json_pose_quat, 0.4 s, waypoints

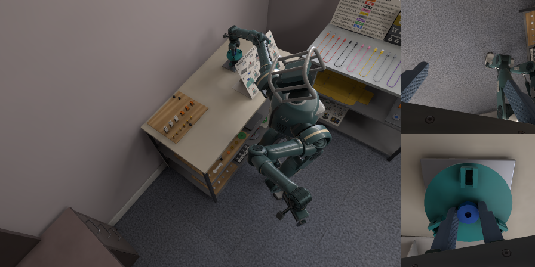R 28 -803 109, 0 0 -100, -72 -70 0, 29. L 314 475 378, 0 0 -100, 0 -100 0, 110. Base. Camera 611 650 1548, -5 -52 -85, -93 34 -15
{"right": {"position": [0.028, -0.803, 0.109], "rotation": [0.001, -0.921, 0.389, 0.001], "gripper": 0.029}, "left": {"position": [0.314, 0.475, 0.378], "rotation": [0.000, 1.000, 0.000, 0.000], "gripper": 0.110}, "base": [0.000, 0.000, 0.000]}

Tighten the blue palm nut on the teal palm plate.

{"right": {"position": [0.028, -0.803, 0.107], "rotation": [0.002, -0.775, 0.631, -0.002], "gripper": 0.025}, "left": {"position": [0.314, 0.475, 0.379]}}
